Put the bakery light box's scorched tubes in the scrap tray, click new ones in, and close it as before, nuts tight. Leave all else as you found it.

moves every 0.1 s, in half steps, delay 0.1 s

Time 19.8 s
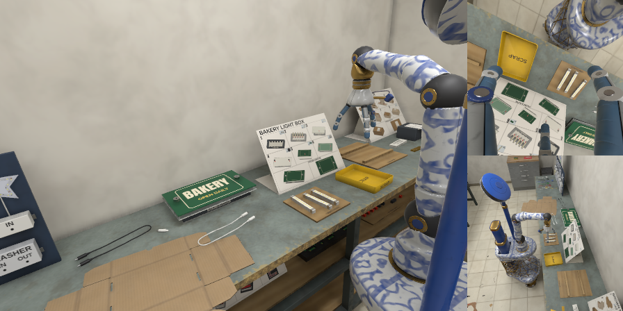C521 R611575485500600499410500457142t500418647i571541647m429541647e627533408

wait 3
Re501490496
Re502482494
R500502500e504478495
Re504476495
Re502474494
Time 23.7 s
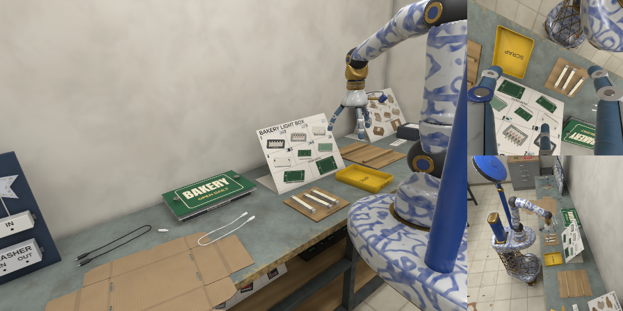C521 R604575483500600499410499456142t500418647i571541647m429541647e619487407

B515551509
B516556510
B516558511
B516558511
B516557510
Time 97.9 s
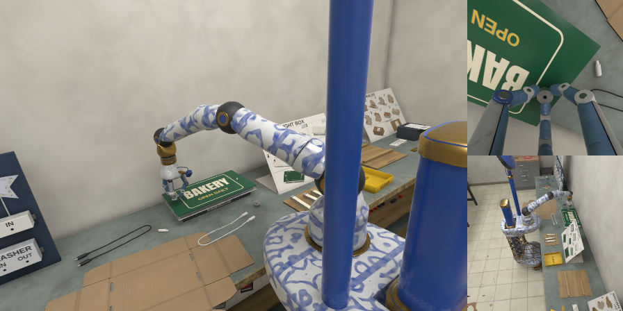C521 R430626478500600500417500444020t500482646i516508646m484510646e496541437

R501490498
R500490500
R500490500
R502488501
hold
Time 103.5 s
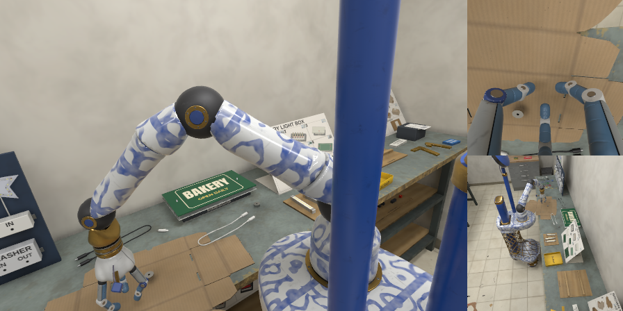C521 R420634368500600501400500504039t500473646i524514646m476514646e484521365

B469529499
B469529499
B470529500
B471528500
B471527500
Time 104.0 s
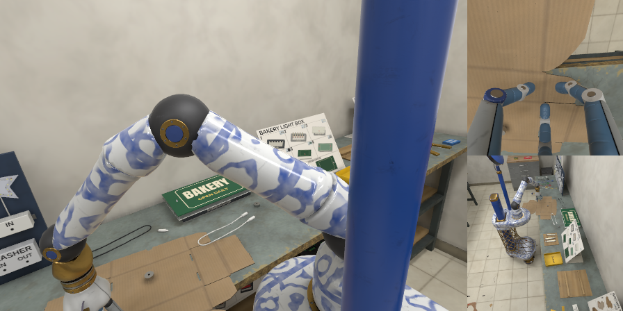C521 R414634344500600501400500505039t500473646i524514646m476514646e479521343

B472526500
B475524500
B477522500
B479520499
B482517499
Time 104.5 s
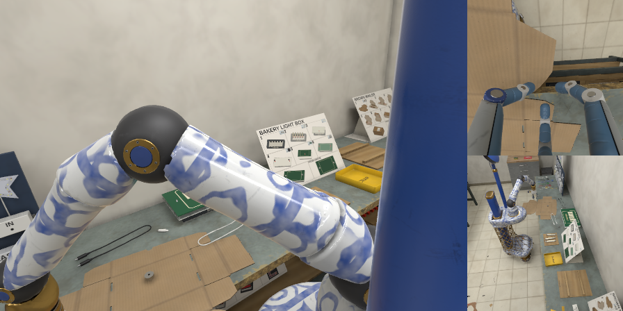C521 R410634324500600501400500505039t500473646i524514646m476514646e474521323

B485514500
B488512500
B491509500
B495505500
hold
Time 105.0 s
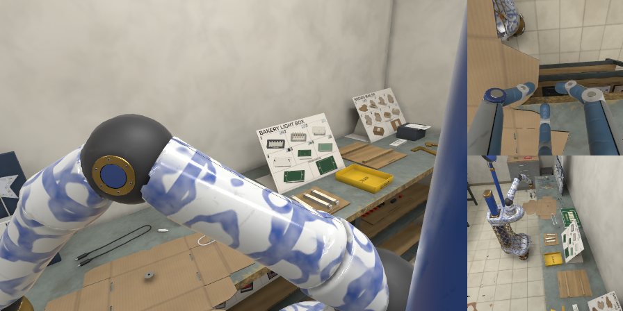C521 R407634315500600501400500505039t500473646i524514646m476514646e472521313

B499504500
B498510500
B497517500
B496523500
B496528500
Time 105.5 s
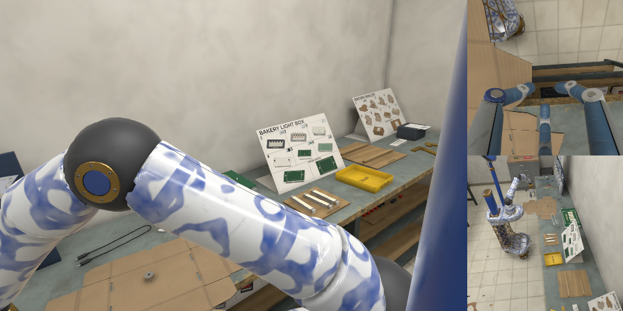C521 R404634311500600501400500505039t500473646i524514646m476514646e469521309

B495533500
B494536500
B493538500
B493539500
B494539500
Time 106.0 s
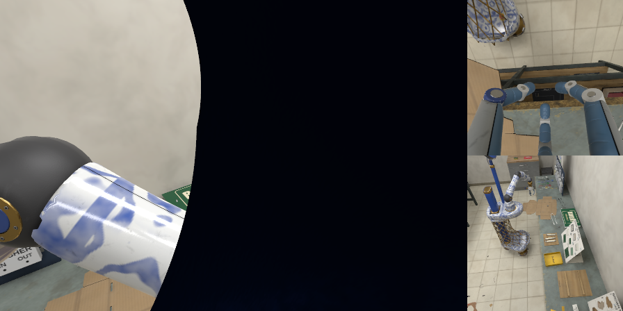C521 R390634299500600501400500505039t500473646i524514646m476514646e454521297

B494537500
B494534500
B495530500
B496525500
B497519500
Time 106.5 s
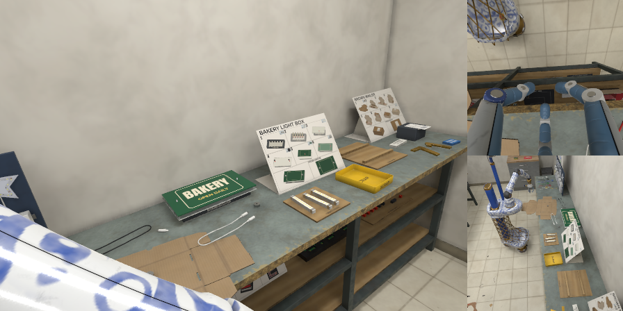C521 R375634286500600501400500505039t500473646i524514646m476514646e439521285

B498512500
B499505500
hold
hold
R524496531493536501500
